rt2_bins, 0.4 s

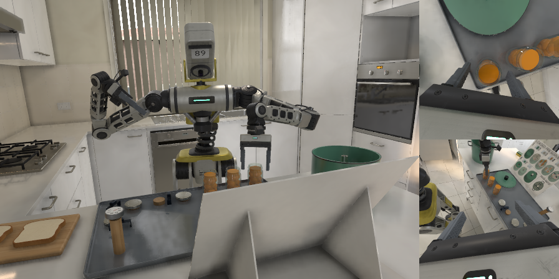R 260 -256 309, 33 76 -56, 91 -11 40, 110. L 412 185 88, 24 -8 -97, -30 -96 0, 80. Base. Camera 1376 -3 430, -97 2 -23, 4 100 -4

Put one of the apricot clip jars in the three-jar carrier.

0 128 128 128 128 128 128 0 128 128 128 128 128 128 175 128 128 128
